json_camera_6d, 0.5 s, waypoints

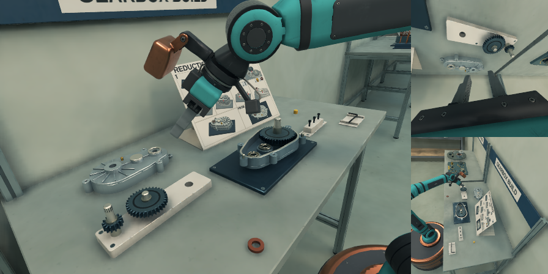R -51 -22 496, -57 67 48, -22 44 -87, 38. Camera 382, -8 -90 -42
{"arm": {"position": [-0.051, -0.022, 0.496], "rotation": [0.791, 0.604, 0.101, -0.224, 0.438, -0.871], "gripper": 0.038}}

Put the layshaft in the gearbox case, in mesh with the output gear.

{"arm": {"position": [-0.116, 0.071, 0.488], "rotation": [0.805, 0.548, 0.225, -0.041, 0.430, -0.902], "gripper": 0.038}}
